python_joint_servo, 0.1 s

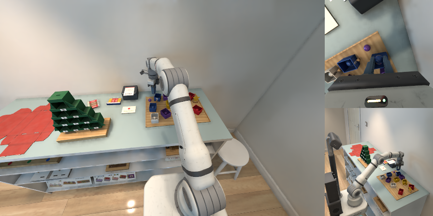R joints -12 46 61 0 74 -56, 723 142 81, 0 0 -100, 93 -37 0, 24. Torso joints 408. Base. Camera 6 142 584, 72 -7 -69, -9 -100 0
arm.servo_j([-0.209, 0.796, 1.058, 0.003, 1.287, -0.981])
arm.gripper.move(0.024)
torso.move(0.408)
base.move(0.000, 0.000, 0.000)

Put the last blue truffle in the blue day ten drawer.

arm.servo_j([-0.176, 0.764, 1.134, 0.003, 1.243, -1.110])
arm.gripper.move(0.022)
